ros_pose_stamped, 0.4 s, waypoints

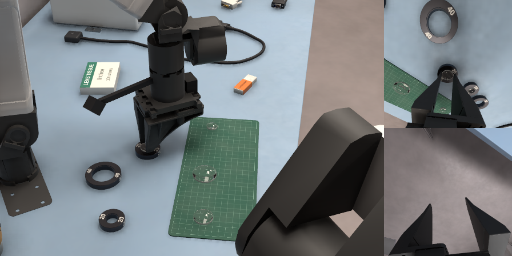R 396 -294 116, 0 2 -100, 1 100 2, 75. L 277 252 22, -1 0 -100, 4 100 0, 26. Camera 30 -460 626, 34 72 -61, 90 -44 -2
right_pose: {position: {x: 0.3962, y: -0.2939, z: 0.1160}, orientation: {x: 0.005, y: 1.000, z: 0.010, w: 0.001}}
right_gripper: {position: 0.0750}
left_pose: {position: {x: 0.2770, y: 0.2516, z: 0.0220}, orientation: {x: -0.019, y: -1.000, z: 0.001, w: 0.004}}
left_gripper: {position: 0.0264}

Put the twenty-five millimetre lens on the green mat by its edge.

left_pose: {position: {x: 0.2778, y: 0.2513, z: 0.0270}, orientation: {x: -0.016, y: -1.000, z: 0.002, w: 0.004}}
left_gripper: {position: 0.0225}
